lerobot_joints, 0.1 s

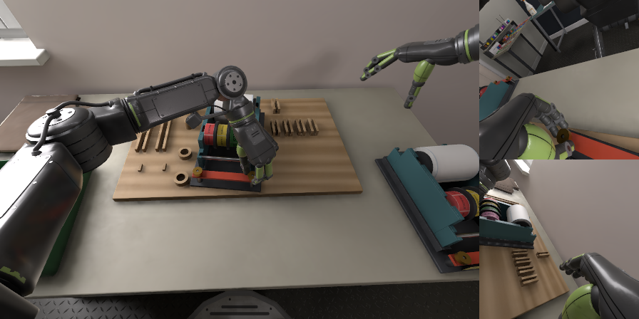R joints 83 62 -69 72 114 -67 -37, 569 -354 220, 6 19 -98, 71 68 18, 96, tips 15 -12 123, 21 106 124, 4 107 126, -12 107 121, -28 104 102. L joints 78 12 -84 73 115 -84 -83, 424 -35 75, -1 -1 -100, 77 64 -1, 15, tips 21 -31 124, 25 -63 126, 5 -60 125, -11 -43 56, -22 -41 51. Torso joints 344. Base. Head 0 52. Camera 100 -3 545, 62 0 -79, 0 -100 0
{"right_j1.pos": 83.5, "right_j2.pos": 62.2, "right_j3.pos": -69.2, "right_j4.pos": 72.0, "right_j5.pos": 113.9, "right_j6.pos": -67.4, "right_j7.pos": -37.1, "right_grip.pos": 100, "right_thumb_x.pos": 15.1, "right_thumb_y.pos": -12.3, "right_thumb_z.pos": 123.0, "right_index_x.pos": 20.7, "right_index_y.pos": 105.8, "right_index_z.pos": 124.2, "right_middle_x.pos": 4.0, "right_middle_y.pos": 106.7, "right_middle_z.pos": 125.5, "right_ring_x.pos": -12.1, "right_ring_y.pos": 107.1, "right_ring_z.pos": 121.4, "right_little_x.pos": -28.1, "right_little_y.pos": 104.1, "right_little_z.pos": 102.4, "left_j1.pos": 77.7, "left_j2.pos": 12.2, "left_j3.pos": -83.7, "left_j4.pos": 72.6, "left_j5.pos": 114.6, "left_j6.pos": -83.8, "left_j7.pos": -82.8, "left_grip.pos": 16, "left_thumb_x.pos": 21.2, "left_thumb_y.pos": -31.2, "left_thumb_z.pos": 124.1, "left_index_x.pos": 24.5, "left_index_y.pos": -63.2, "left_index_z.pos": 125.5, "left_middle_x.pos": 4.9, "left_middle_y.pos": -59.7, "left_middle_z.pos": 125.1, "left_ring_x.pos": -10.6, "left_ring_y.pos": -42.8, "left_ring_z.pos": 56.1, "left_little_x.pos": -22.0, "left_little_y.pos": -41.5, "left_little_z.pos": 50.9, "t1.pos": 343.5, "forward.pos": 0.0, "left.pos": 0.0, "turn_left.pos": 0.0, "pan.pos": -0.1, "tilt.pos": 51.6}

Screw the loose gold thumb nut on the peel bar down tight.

{"right_j1.pos": 83.5, "right_j2.pos": 62.2, "right_j3.pos": -69.2, "right_j4.pos": 72.0, "right_j5.pos": 113.9, "right_j6.pos": -67.4, "right_j7.pos": -37.1, "right_grip.pos": 100, "right_thumb_x.pos": 14.9, "right_thumb_y.pos": -12.8, "right_thumb_z.pos": 123.1, "right_index_x.pos": 20.7, "right_index_y.pos": 105.8, "right_index_z.pos": 124.2, "right_middle_x.pos": 4.0, "right_middle_y.pos": 107.2, "right_middle_z.pos": 125.5, "right_ring_x.pos": -12.1, "right_ring_y.pos": 106.1, "right_ring_z.pos": 121.4, "right_little_x.pos": -28.0, "right_little_y.pos": 105.0, "right_little_z.pos": 101.6, "left_j1.pos": 77.8, "left_j2.pos": 12.3, "left_j3.pos": -83.8, "left_j4.pos": 72.8, "left_j5.pos": 114.5, "left_j6.pos": -84.0, "left_j7.pos": -82.7, "left_grip.pos": 21, "left_thumb_x.pos": 20.8, "left_thumb_y.pos": -28.2, "left_thumb_z.pos": 124.1, "left_index_x.pos": 24.5, "left_index_y.pos": -66.7, "left_index_z.pos": 125.5, "left_middle_x.pos": 4.9, "left_middle_y.pos": -63.2, "left_middle_z.pos": 125.1, "left_ring_x.pos": -10.8, "left_ring_y.pos": -43.1, "left_ring_z.pos": 56.0, "left_little_x.pos": -21.6, "left_little_y.pos": -41.5, "left_little_z.pos": 50.8, "t1.pos": 343.5, "forward.pos": 0.0, "left.pos": -0.1, "turn_left.pos": 0.0, "pan.pos": -0.1, "tilt.pos": 51.6}
